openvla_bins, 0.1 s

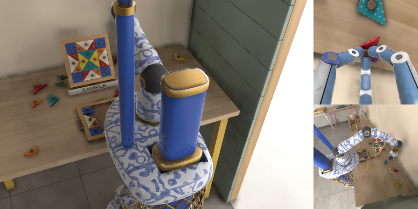R -175 -282 1862, -6 75 66, -98 9 -19, 8, tips 0 -12 146, 11 6 146, -9 5 146. Base. Camera 1107, 4 -74 -67

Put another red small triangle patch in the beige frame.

147 133 122 126 149 147 0 128 128 128 128 128 128 128 128 128 128 128 128
